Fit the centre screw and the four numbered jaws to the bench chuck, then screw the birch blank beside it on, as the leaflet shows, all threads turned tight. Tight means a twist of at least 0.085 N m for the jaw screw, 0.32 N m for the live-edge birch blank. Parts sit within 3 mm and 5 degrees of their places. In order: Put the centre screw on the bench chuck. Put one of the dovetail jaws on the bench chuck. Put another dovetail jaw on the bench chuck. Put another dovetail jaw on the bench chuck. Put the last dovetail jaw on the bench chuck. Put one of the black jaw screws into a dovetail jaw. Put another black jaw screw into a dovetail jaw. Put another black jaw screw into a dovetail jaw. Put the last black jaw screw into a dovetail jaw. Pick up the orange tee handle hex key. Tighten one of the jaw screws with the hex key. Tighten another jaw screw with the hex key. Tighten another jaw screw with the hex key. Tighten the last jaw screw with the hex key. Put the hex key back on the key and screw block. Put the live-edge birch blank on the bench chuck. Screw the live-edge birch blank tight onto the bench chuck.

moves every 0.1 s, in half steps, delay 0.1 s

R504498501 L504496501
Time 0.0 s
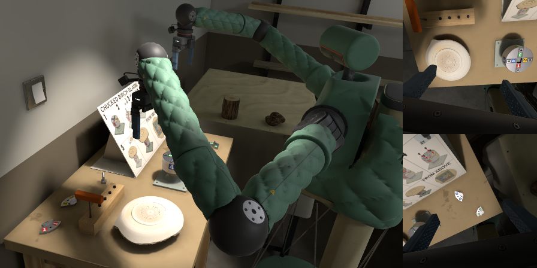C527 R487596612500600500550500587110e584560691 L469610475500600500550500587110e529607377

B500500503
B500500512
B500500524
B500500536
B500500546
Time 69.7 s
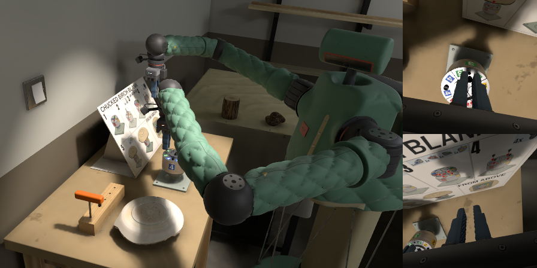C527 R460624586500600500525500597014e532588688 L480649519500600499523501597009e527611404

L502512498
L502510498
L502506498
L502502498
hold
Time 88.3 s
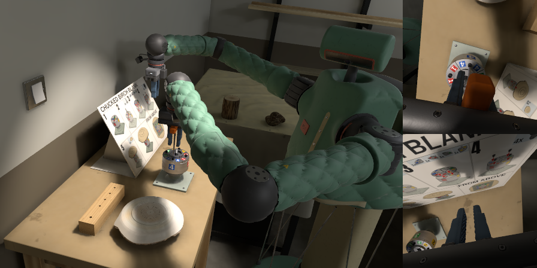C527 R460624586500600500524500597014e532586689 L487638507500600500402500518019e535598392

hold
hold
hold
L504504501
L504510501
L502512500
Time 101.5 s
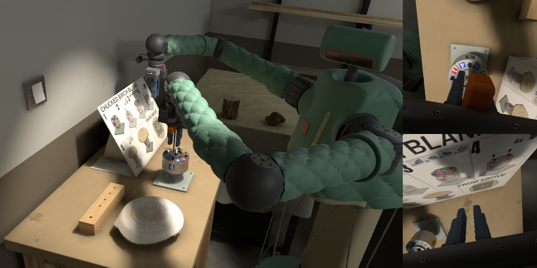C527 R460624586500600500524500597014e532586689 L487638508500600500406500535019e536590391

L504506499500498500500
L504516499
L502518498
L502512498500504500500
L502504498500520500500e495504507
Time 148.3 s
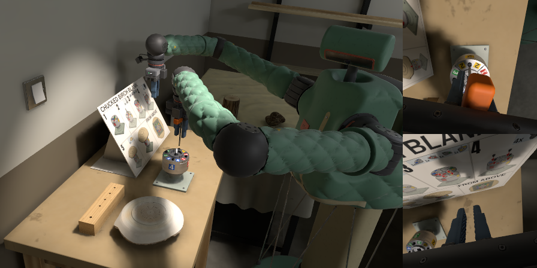C527 R460624586500600500524500597014e532586689 L491638526500600500593500464019e530579405

L504496499500388500500e501480508
L502496498500388500500
L502496498500392500500e500480510
L502498498500392500500
L502496500502390502500e500480510
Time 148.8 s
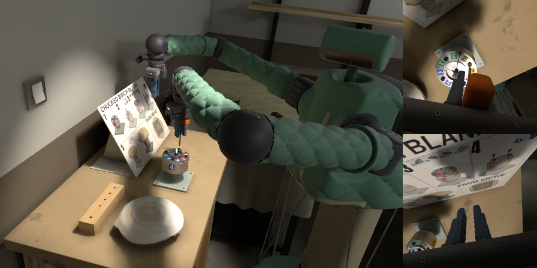C527 R460624586500600500524500597014e532586689 L492638526500600500577500564019e531571406

L504496501502388500500
L504496499500388500500e502474511
L502496498500390500500
L500496500500390500500e502474514
L502498498500390500500
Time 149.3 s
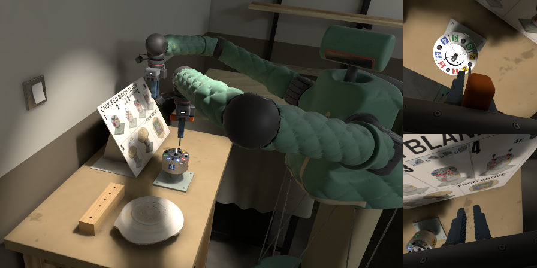C527 R460624586500600500524500597014e532586689 L492637526500600500483500598019e533563408

L502496498500388500500e503470517
L502496498502392500500
L502494498502422502500
L502498498500464500500
hold
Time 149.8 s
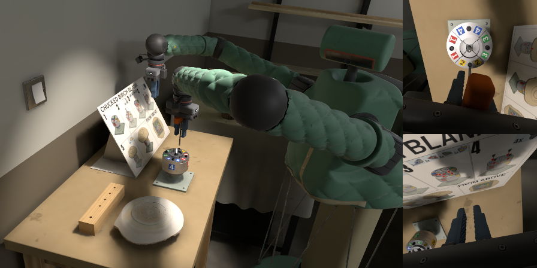C527 R460624586500600500524500597014e532586689 L492638526500600500409500542019e536554410

hold
hold
L504504499500498502500
L504514499
L502516498500500500500
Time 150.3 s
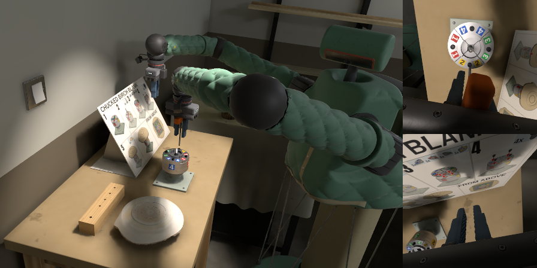C527 R460624586500600500524500597014e532586689 L491638526500600500408500538019e535554411

L503512496500506500500e490514508
L503506496500520500500e491514506
L502500498500540500500
L504496499500570500500
L504496499500594500500e485542495
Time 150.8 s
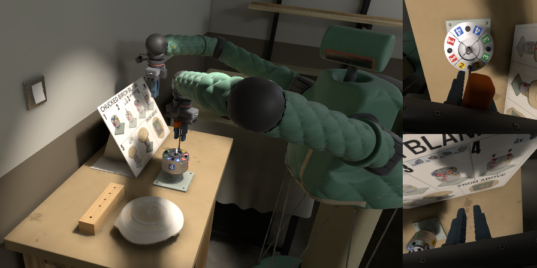C527 R460624586500600500524500597014e532586689 L491642526500600500415500553019e534556411

L504496499500606498500
L504496499500606498500e484544497
L504496499500610500500
L505496497500610500500e489538496
L505496497500610500500
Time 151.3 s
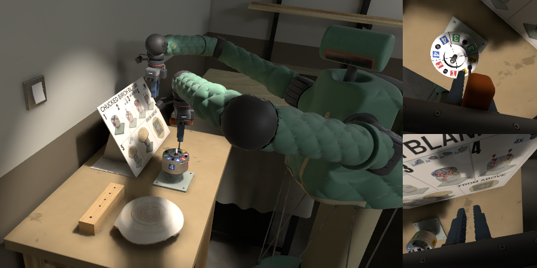C527 R460624586500600500524500597014e532586689 L492642526500600500495500600019e532565408

L503496496500610498500e488538500
L503496496500610498500
L503498496500608500500e487538504
L505498497500610502500
L503498496498608502500e489530506
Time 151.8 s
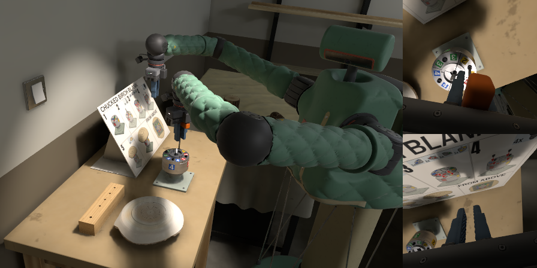C527 R460624586500600500525500597014e532586689 L492642526500600501584500554019e531574406

L503498496498610500500
L502498498498608500500e488530508
L502498498498610500500
L502498498500610500500e491526506
L503498496500610500500
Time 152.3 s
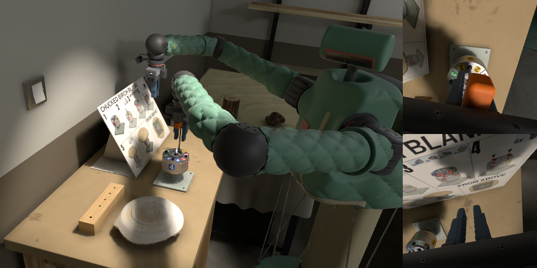C527 R460624586500600500524500597014e532586689 L491642526500600500589500455019e529581405

L503498496500610502500e490528508
L502498498500610502500
L502498498498608500500e493520507
L502498498498610500500
L502498498500608500500
